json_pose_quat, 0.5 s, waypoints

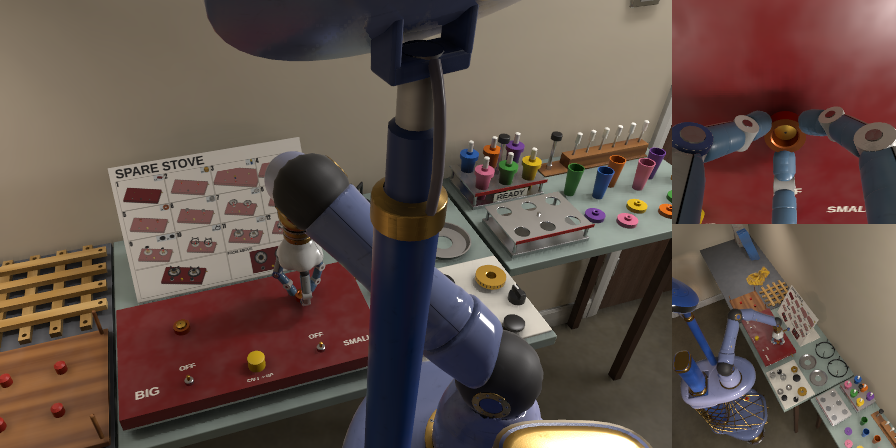R 434 290 83, -2 0 -100, -25 -97 0, 26, tips 0 -19 146, 18 11 146, -19 11 146. Base. Camera -416 198 948, 78 2 -63, 2 -100 -1
{"arm": {"position": [0.434, 0.290, 0.083], "rotation": [0.000, -0.992, 0.126, 0.008], "gripper": 0.026, "thumb": [0.000, -0.019, 0.146], "index": [0.018, 0.011, 0.146], "middle": [-0.019, 0.011, 0.146]}, "base": [0.000, 0.000, 0.000]}

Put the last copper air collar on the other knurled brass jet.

{"arm": {"position": [0.433, 0.289, 0.071], "rotation": [0.001, -0.992, 0.126, 0.007], "gripper": 0.011, "thumb": [0.000, -0.014, 0.144], "index": [0.012, 0.006, 0.143], "middle": [-0.012, 0.007, 0.143]}}
